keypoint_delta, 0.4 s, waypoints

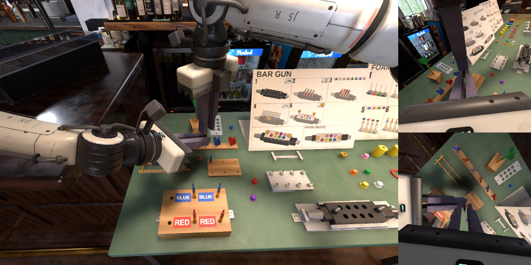R 20 284 319, 0 100 0, 73 0 68, 16. L 13 329 314, 64 50 58, 67 0 -74, 7. Base. Camera 1350, 0 69 72, 100 0 0

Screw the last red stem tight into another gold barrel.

R500500500511500511488500488 L500500500495500505504500495 B500500500
